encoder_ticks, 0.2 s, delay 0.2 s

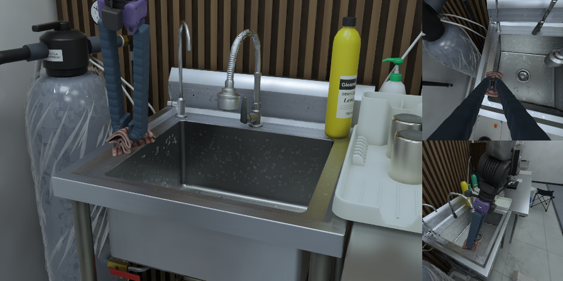R joints 15 34 130 82 15 83, 649 -55 305, 29 18 -94, 6 -98 -17, 7. Torso joints 197. Camera -205 -586 658, 87 34 -36, 37 -93 0
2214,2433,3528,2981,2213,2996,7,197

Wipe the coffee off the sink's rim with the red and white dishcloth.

2272,2418,3528,2861,2232,3061,5,197
